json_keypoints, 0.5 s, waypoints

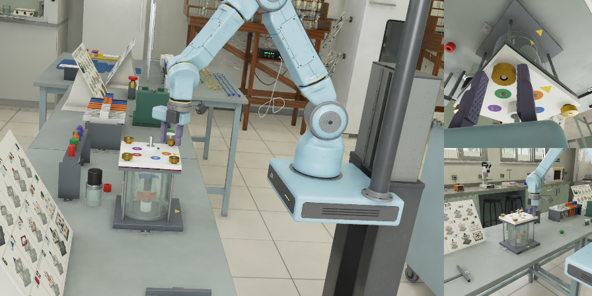R 509 47 985, 0 1 -100, -80 60 0, 38. Base. Camera 664 1474 1421, -19 -94 -29, -98 16 12
{"arm": {"points": [508.7, 46.2, 1105.4, 531.8, 29.6, 985.3, 485.6, 64.5, 985.6]}, "base": [0.0, 0.0, 0.000]}

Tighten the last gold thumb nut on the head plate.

{"arm": {"points": [506.7, 29.0, 1104.7, 532.6, 42.7, 984.8, 481.1, 16.0, 984.6]}, "base": [0.1, 0.5, 0.000]}
